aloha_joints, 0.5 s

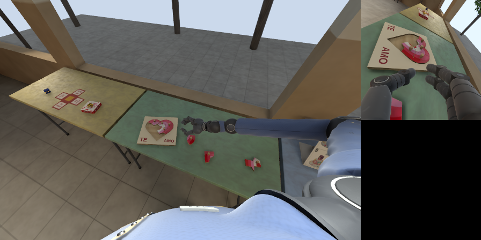R joints 48 59 -89 112 -4 -14 124, 719 -145 93, 55 63 -54, 83 -40 38, 24, tips 0 -24 177, 15 22 178, -15 22 179. Torso joints 849. Base. Head -10 50. Camera 131 -21 881, 63 -11 -77, -17 -99 0
[0.844, 1.034, -1.545, 1.956, -0.064, -0.240, 2.162, 0.16, 0.000, -0.024, 0.177, 0.015, 0.022, 0.178, -0.015, 0.022, 0.179, 0.849, 0.000, 0.000, 0.000, -0.170, 0.870]

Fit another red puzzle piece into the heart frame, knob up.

[0.665, 1.192, -1.553, 2.131, 0.249, -0.488, 2.146, 0.16, 0.000, -0.024, 0.176, 0.015, 0.023, 0.178, -0.015, 0.022, 0.179, 0.849, 0.000, 0.000, -0.001, -0.169, 0.870]
